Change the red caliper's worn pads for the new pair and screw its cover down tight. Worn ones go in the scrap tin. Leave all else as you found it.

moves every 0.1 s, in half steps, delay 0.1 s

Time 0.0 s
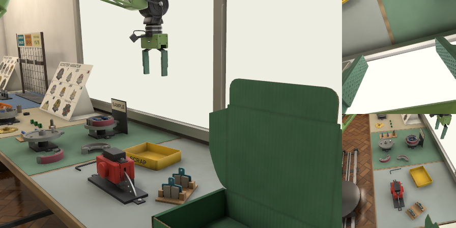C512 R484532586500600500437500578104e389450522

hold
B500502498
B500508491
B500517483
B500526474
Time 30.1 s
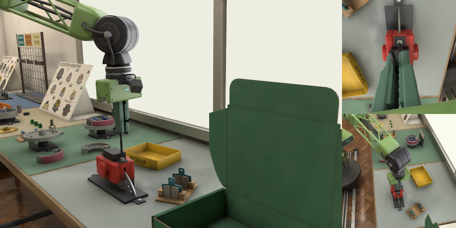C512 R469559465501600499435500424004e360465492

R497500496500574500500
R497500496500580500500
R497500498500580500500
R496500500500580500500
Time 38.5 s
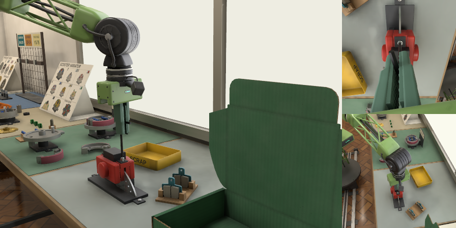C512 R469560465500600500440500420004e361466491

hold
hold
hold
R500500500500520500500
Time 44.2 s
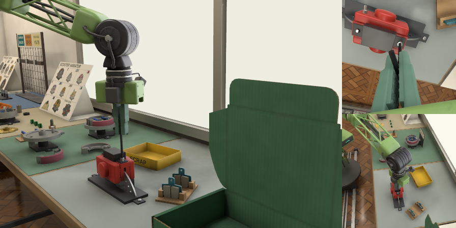C512 R468561467500600500597500474004e360465492

R496502500500418500500
R496500500502418501500
R498500499502420501500
R498502499500420500500
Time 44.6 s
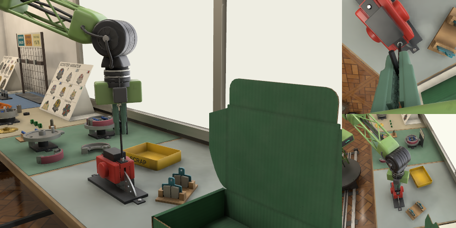C512 R467561467500600500594500534004e359464492

R497502498500422500500
R497500498500424500500
R499500497500422500500
R499500497500420500500
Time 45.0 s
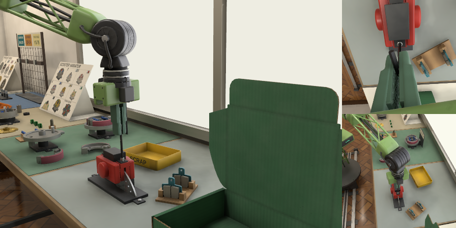C512 R467561466500600500560500580004e359464492

R499502497500420500500
R500502496500418500500
R500500496500418500500
R502500497500420500500
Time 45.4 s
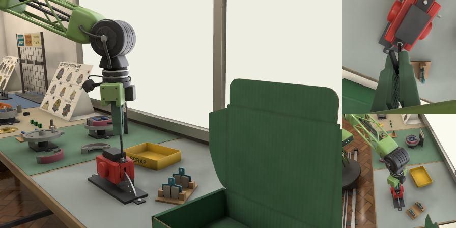C512 R466561466500600500503500600004e359464492

R502500497500422500500
R502500497500424500500
R503500499500422500500
R503500499500420500500
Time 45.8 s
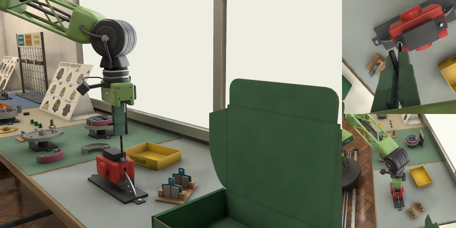C512 R467561465500600500447500585004e359465491

R504500497500420500500
R504500497503418499500
R503500499500418500500
R504502500500420500500
